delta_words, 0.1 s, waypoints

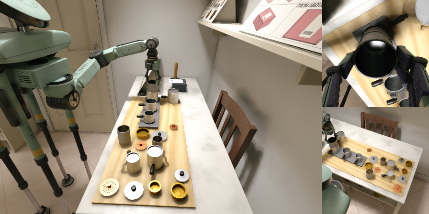R -46 417 1012, 0 100 0, 88 0 -48, 71. Base. Camera 584, 1 52 86, 100 -3 0

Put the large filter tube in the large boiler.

R down 35 tipaway 0 close 10 B501500500
